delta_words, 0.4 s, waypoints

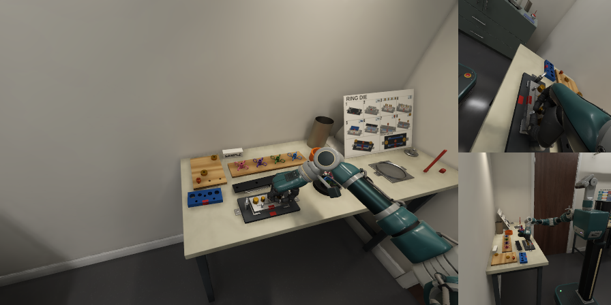R 177 520 376, -7 100 1, -100 -7 2, 2, tips 17 34 107, 19 56 108, 7 44 67, -10 41 60, -22 40 55. Base. Head -11 38. Camera 553, 0 62 79, 100 0 0

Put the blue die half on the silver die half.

R up 28 near 1 open 5t500497499i499507500m500499505r500500502l501499504 B500500500 E501500
